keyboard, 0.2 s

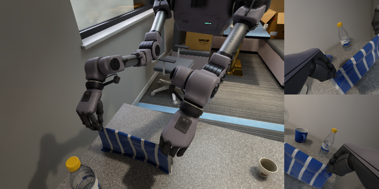R -184 423 377, 13 97 -22, -35 -16 -92, 0, tips 15 40 125, 21 53 126, 5 51 126, -11 47 122, -28 48 109. L 50 423 279, -17 98 5, 57 6 82, 0, tips 15 -40 125, 21 -52 126, 5 -51 126, -11 -47 122, -28 -49 110. Base. Camera 561, -3 60 80, 100 6 0

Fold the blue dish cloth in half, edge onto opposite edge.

R> a1 s3 L> a1 s4
